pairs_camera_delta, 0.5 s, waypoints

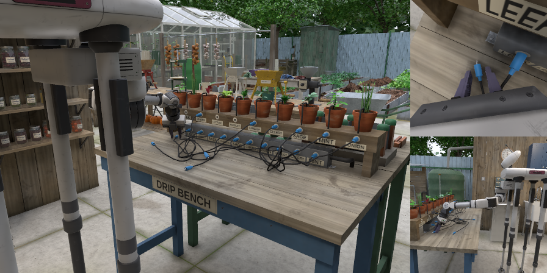R -150 -4 1645, 5 74 67, 100 1 -8, 31. Base. Camera 438, -1 -97 -26

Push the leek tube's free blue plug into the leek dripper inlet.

position x=+0 y=+0 z=+0 grip=-31 | base forward=+0 left=+0 turn_left=+0.0
